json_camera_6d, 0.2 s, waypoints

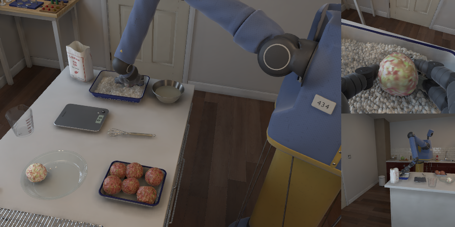R -224 -175 1720, -13 5 99, 99 -2 13, 53, tips 0 -40 176, 15 35 178, -15 37 178. Base. Camera 1890, 6 -78 -62
{"arm": {"position": [-0.224, -0.175, 1.720], "rotation": [-0.028, -0.998, 0.050, 0.991, -0.021, 0.134], "gripper": 0.053, "thumb": [0.000, -0.040, 0.176], "index": [0.015, 0.035, 0.178], "middle": [-0.015, 0.037, 0.178]}, "base": [0.000, 0.000, 0.000]}

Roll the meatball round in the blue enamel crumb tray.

{"arm": {"position": [-0.225, -0.174, 1.719], "rotation": [-0.043, -0.995, 0.092, 0.990, -0.029, 0.138], "gripper": 0.038, "thumb": [0.000, -0.034, 0.175], "index": [0.015, 0.031, 0.177], "middle": [-0.015, 0.032, 0.178]}, "base": [0.000, 0.000, 0.000]}
